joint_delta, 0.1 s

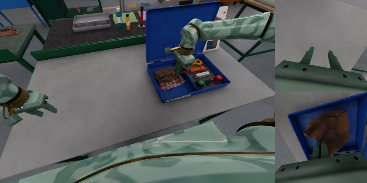R joints 111 57 -123 99 -107 85 -78, 461 -344 135, -7 0 -100, 100 2 -7, 4. L joints 115 70 -126 122 -118 83 -152, 382 332 135, 1 -1 -100, -1 100 -1, 48. Torso joints 354. Base. Head -15 58. Camera 127 -18 556, 51 -14 -85, -26 -97 0

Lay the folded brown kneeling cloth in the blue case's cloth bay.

R468517490531482473531496 B500500500 E501499
